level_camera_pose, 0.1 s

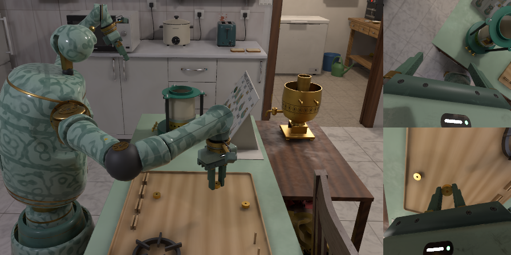R 79 585 898, 1 100 0, -84 0 -54, 25. L -313 359 1630, 39 91 16, 38 0 -93, 110. Base. Camera 705, 0 41 91, 100 -1 0
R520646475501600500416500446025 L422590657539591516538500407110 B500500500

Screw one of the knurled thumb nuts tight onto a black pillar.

R518643488500600500422500437000
